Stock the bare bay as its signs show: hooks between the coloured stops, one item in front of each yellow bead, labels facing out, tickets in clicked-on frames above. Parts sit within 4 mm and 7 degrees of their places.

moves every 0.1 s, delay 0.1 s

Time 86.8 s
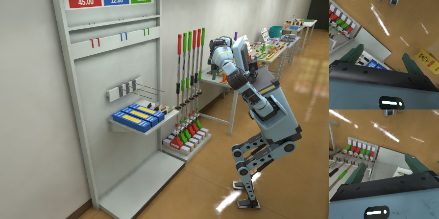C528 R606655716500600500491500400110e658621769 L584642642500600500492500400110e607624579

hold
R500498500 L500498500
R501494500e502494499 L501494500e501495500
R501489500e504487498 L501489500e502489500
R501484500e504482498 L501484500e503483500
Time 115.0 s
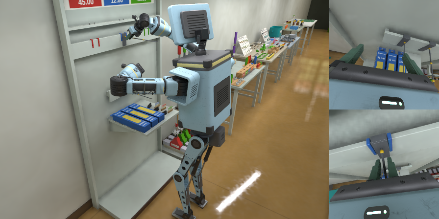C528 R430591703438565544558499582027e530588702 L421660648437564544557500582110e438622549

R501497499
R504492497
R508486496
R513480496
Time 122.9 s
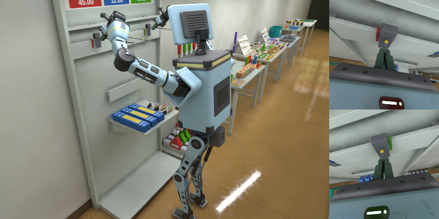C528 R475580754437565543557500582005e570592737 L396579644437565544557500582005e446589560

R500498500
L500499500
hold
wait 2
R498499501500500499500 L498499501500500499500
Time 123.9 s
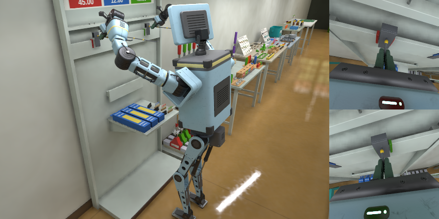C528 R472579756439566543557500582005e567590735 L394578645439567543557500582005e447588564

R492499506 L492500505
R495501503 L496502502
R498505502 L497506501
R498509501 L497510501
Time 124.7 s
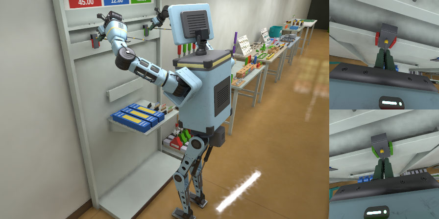C528 R469583758440567543557499582005e564592735 L391582647439567542557500582005e446590565

R500505500501500502500 L499505500501500501500
hold
hold
hold
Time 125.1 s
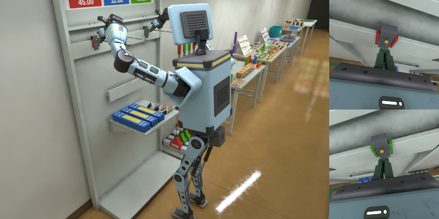C528 R469585758438565544557500582005e566595737 L391585647438565543557500582005e445592563

R500500500
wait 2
R500502500e503498500 L500503500
R500505500 L500506500
R500507500 L500509500
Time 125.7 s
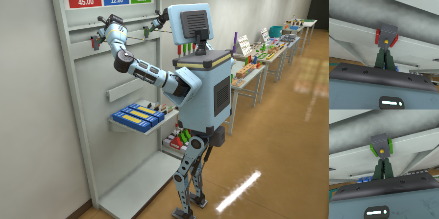C528 R469586758438565544557500582005e567594737 L391586647438565543557500582005e445592563

R500511500 L500511500
R500509500 L500509500
R500506500 L500506500
L500503500
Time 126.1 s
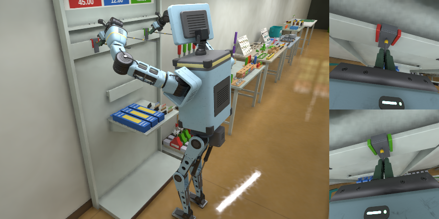C528 R469590758438565544557500582005e568596738 L391589647438565544557500582005e444594561

hold
hold
R500500500500500500525 L500501500500500500525
hold
hold
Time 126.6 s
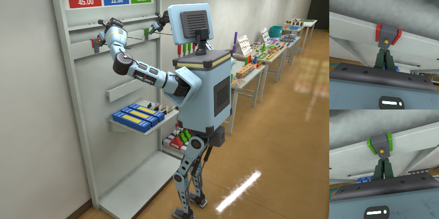C528 R469590758438565544557500582011e568597738 L391590647438565544557500582006e444594561

hold
R501500500 L500499499
R503496499 L502495498
R505490497 L505490496
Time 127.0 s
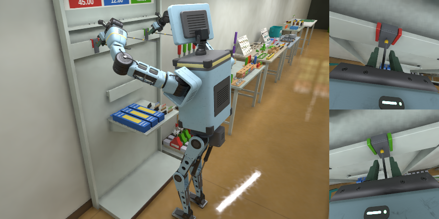C528 R469590758438565544557500582030e568597738 L391590647438565543557500582030e444595561

R509483494 L509483494
R511479491 L511479493
R510481493 L510481493
R506487495 L507487495
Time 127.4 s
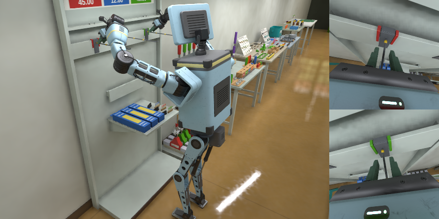C528 R473584756438565544557500582030e569594737 L394584645438565544557500582030e445592560

R503495498 L503494498
hold
hold
R500499500
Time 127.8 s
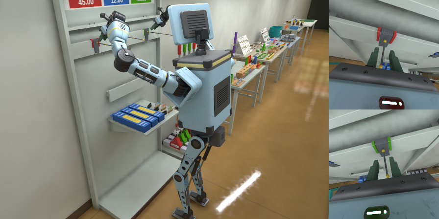C528 R474581755438565544557500582030e570592737 L396580643438565544557500582030e446590560

hold
B495496500
B487488501
B479480502
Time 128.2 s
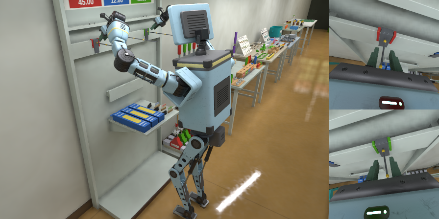C528 R475580754438565544557499582030e570592737 L396580643438565544557499582030e447590560

B473474503
B469470503
B467469503
B469472503
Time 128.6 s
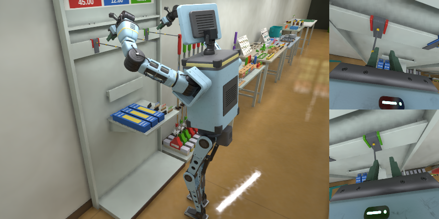C528 R489580756438565543557500582030e585592739 L412580644437565543556500583030e462590561

B474476502
B480481502
B488489501
hold
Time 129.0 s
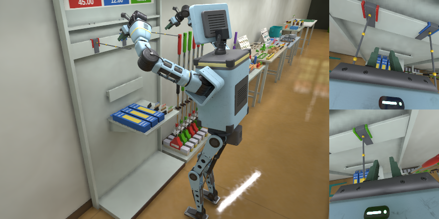C528 R505580758437565543556500583030e600592741 L428580645437565543556500583030e478590563

hold
hold
hold
hold
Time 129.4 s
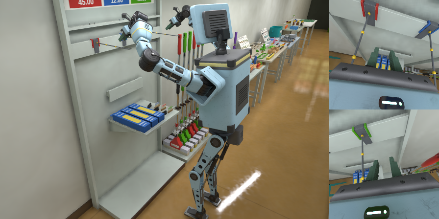C528 R504581757437565543556499583030e601592741 L428581645437565542556499583030e480590563

hold
hold
hold
hold
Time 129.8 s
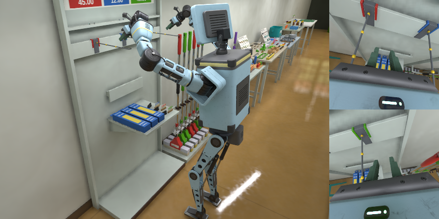C528 R506580758437565543556500583030e601592741 L429580645437565543556500583030e480590563

hold
R502504501502499501530 L508503500498499498540
R504511502505498503500 L516508499496498495540
R506520504510496505500 L528514500493496492540
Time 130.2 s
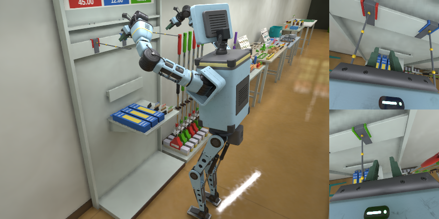C528 R505581758437564543556499583039e601593742 L430581645438566542555500583034e480590563

R508525504513495507500 L539519500491495489532
R509527504514495508500 L544521500490494487500
R509527504515496509500 L544522499491494487500
R506523504514499509500 L533525499496498491500
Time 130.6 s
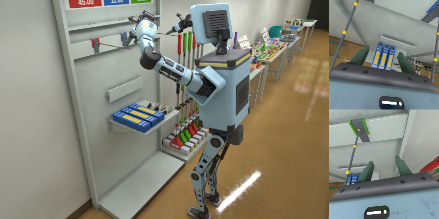C528 R509591759428549549551489585060e613603749 L445588645446579529549502587081e481588566

R503519504512503510500 L518530500502502495500e494512488
R500514504510507511500 L503535501508505499500
R499510504509509511500 L494536502513508502500
R499511504509511511500 L491538503515509504500
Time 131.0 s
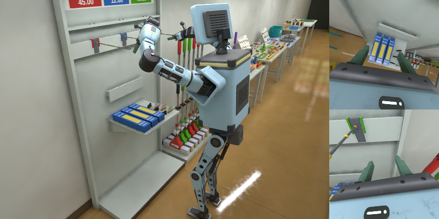C528 R511599761424530557554482582060e621612752 L454599646453583528549498587081e478593562

R501510504510511512500 L491536504516509505500
R502511502510510512500 L491536504516509504500
R503512500510510512500 L491536503516509504500
R503513496511510511500 L491536503516509505500
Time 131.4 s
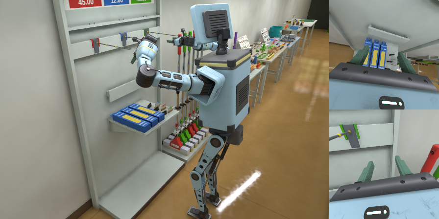C528 R511604763431505573571482568060e618618752 L450617647454570555562481576081e475610547

R503514495512510511500 L491536503516509505500
R504515495512510511500 L492536503516509505500e509527470
R504515495512510511500e481514497 L492536504514509505500
R505515494512510512500 L494538509509506505500
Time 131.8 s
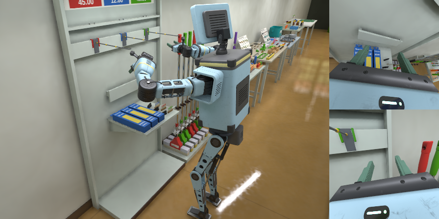C528 R512609761442485580581484556060e612626752 L447631648457553573572472563081e478624533

R505514494512511512500 L496539515503503506500
R503515495511511510500 L499543523495499507500
R502512495510512509500 L499544528489495508500
R500509495508514506500e474515490 L499545530487494508500
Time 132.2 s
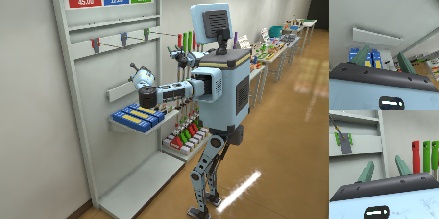C528 R514617758462459583592491538060e603633750 L445651655457544579579475556081e477632535

R498506496506515504500e473518487 L500546529487494508500
R496503496505517503500e473521485 L500545528487493508500
R495502496505518502500e472522482 L500544529486493508500
R494503497504518501500e473522481 L500545529486494507500
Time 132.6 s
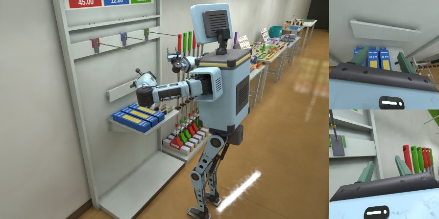C528 R514619756484448584599496516060e591640744 L444670668445552565575497566081e473640555

R495501497504518502500e474520480 L500544529487494507500
R495502497504517502500e475518479 L500544527487494506500
R495501496505516501500e477516478 L500542527488494505500
R496501497504513501500e482512481 L498540524492494499500
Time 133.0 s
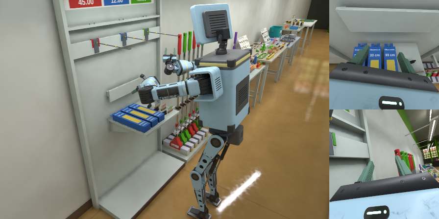C528 R511620754508443582599498489060e580649736 L444690680434558548568518571081e474647578

R497502498502509501500e487509486 L496540520496494493500
R499501498501504500500 L494537517500494487500
Re499506496 L494536516502493484500
R500500500500500500500 L494533515502493484500
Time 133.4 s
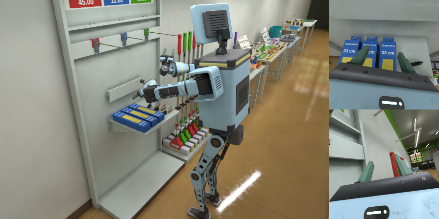C528 R510621753520440577597500474060e574653729 L442707689436567538563518576081e480654594

L495532515502494484500
L495524511502496488500
L497515507501497492500
L498507503
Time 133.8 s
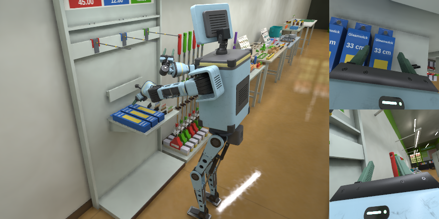C528 R510621753521440577597500474060e574654729 L440721695448578535558502581081e487658605

hold
hold
hold
hold
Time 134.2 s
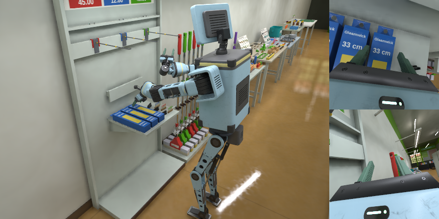C528 R510621753521440577597500474060e574654729 L439722696450580534557501582081e489658607

L496502501501500500500
L493505502
L492509502
L494511503
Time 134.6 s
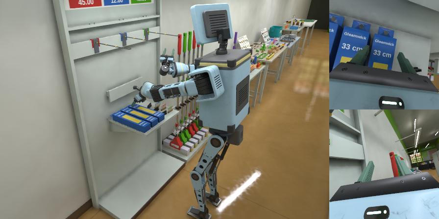C528 R510621753520440577597500474060e574654729 L437724697450580535557500582081e490659608

L497513502
L500514501
L501514501
L502511503
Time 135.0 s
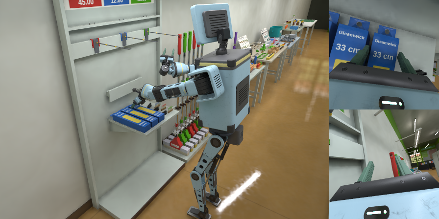C528 R510621753521440577597500474060e574654729 L436730697451580535557500582081e493660612

L502508502
L501506501500500500497
L500504500
L500502501500500499497
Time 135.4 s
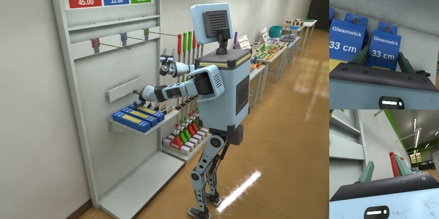C528 R510621753521440577597500474060e574654729 L437733698450580535557500582078e496662615

hold
L501500500500500500497
hold
hold
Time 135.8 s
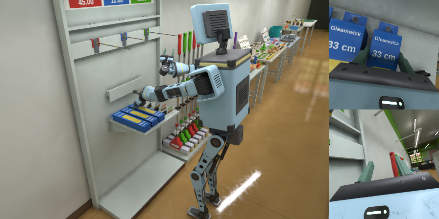C528 R510621753521440577597500474060e574654729 L437733698451580535557500582074e497662615

L499500500500500500497
hold
hold
L500496500
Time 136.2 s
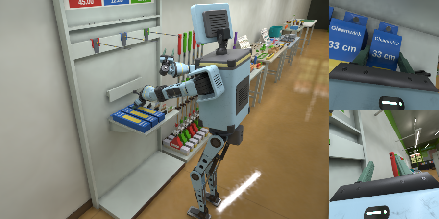C528 R510621753521440577597500474060e574654729 L437733698451580535557500582074e497662615

L500491499501500501497
L500483498501500502500
L502478495501500502500
L505469494502500504500
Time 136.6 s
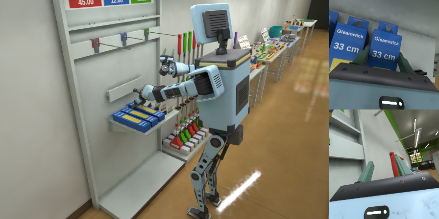C528 R510621753520440577597500474060e574654729 L437728697449578535557500582074e494661612

R500500500 L508463491504500506500
L513457490506500507500
L516454488506500509500
L518451488507500510500
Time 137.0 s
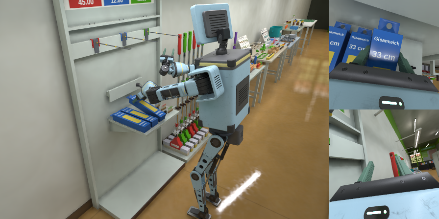C528 R510621753520440577597500474060e574654729 L441712693442570541557500582074e484658599

L518451488507500510500e486487475
L518452487507500510500e488487479
L519452486508500511500
L520453486509500513500
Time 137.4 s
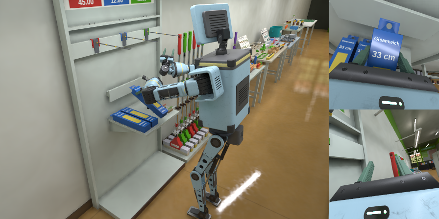C528 R510621753520440577597500474060e574654729 L448693689433557547557500582073e478653587

L521454486510500514500
L523454485510500515500
L523454484510500515500
L523454484510500515500
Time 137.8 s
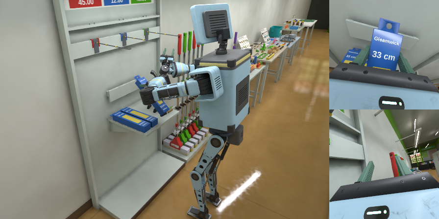C528 R510621753521440577597500474060e574654729 L459670681422531555557500582074e476650580

L523454484510499515500
L524454484510499514500
L524455484510500514500
L524458484511500515500e498491501
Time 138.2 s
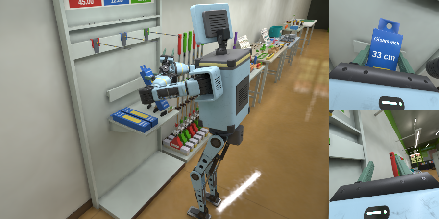C528 R510621753521440577597500474060e574654729 L470650674418505557557500582074e475648578

L524463484511500515500
L523467484510500515500
L523471484510499515500
L524474485511499515500
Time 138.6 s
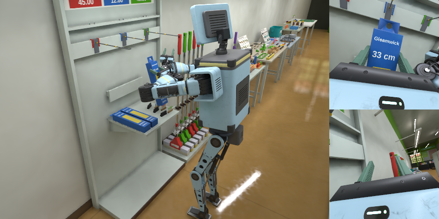C528 R510621753521440577597500474060e574654729 L480634667420478556557500582074e474645578

L524474485511500515500e503510503
L523473485510500515500e505519499
L522474484510500514500e506522498
L517472488508500511500e506519498
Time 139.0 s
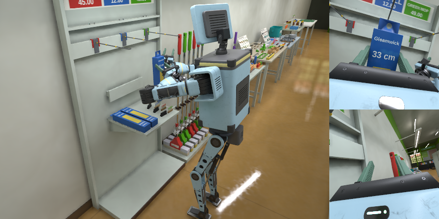C528 R510621753520440577597500474060e574654729 L489624661427455551557500582074e475649579

L511471493506500508500e505514500
L505470497504500506500e501501502
L501472499502500503500e497491504
L500477500
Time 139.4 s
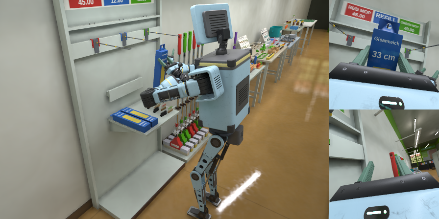C528 R510621753520440577597500474060e574654729 L495611657434441546557500582074e477654579

L500485501501500501500
L500493501
hold
hold
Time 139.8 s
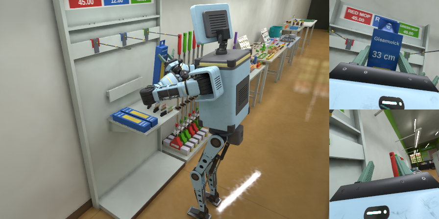C528 R510621753520440577597500474060e574654729 L495605658434440546557500582074e476651581

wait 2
L500498499498500498500
L500497499495500495500
L501496500494500493500
L499497501494500492500
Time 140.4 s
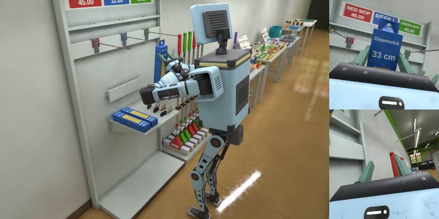C528 R510621753520440577597500474060e574654729 L495604657431446548557501582074e476650581

L495498504496500495500
L491499506
L488500507
L488500508
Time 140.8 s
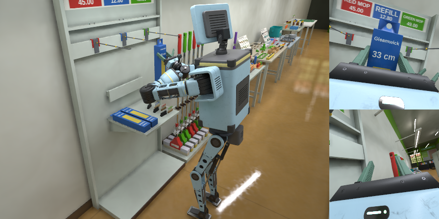C528 R510621753521440577597500474060e574654729 L492604659428453551557501582074e476649583

L489501508
L489503508
L487503509
L485503511e499496497
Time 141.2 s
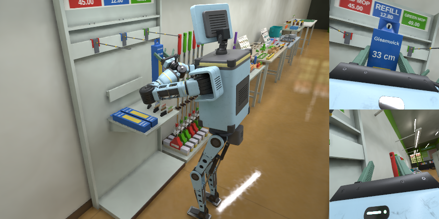C528 R510621753520440577597500474060e574654729 L487605663428452550557501582074e475649581

L482501513
L479500515
L477500516
L475499518
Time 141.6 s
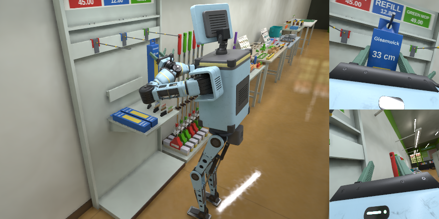C528 R510621753520440577597500474060e574654729 L478605669428452550557501582074e475648580

L474499518
L474500518
L475500519
L475499519e500493506
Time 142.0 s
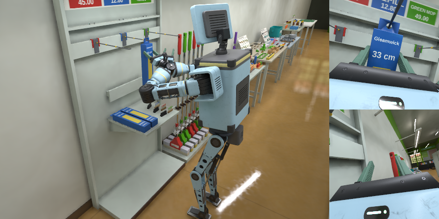C528 R510621753520440577597500474060e574654729 L467605677428452550557501582074e475647581

L474499518e500493507
L474499518e500495508
L474500518e501496510
L475499518e502495511
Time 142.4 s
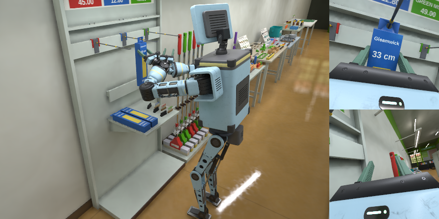C528 R510621753520440577597500475060e574654729 L455605685428452550557501582074e475645584

L475499518
L475501519
L475500518
L476499517
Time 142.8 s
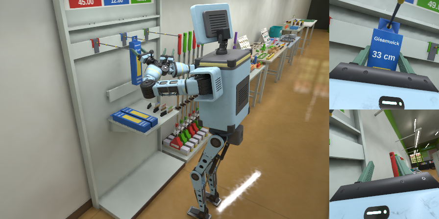C528 R510621753521440577597500474060e574654729 L445605692428452550557501582074e476643589

L481501513
L487503509
L492503506
L495501504
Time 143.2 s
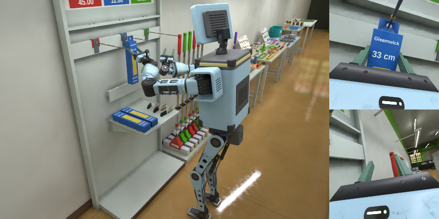C528 R510621753520440577597500474060e574654729 L436606698428452551557501582074e477642594

hold
L499500501
hold
L500500500
